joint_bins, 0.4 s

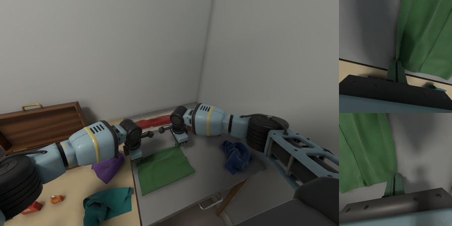R joints 91 29 -88 73 76 -78 -51, 571 -199 837, 2 0 -100, 100 10 2, 2. L joints 96 7 -97 65 80 -76 -24, 546 20 837, 3 1 -100, -100 -10 -3, 2. Torso joints 464. Base. Head -17 37. Camera 160 -26 1396, 76 -24 -61, -30 -96 0

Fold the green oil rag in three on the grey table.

130 137 128 148 120 131 141 7 133 134 126 149 118 129 145 7 128 128 128 128 128 128
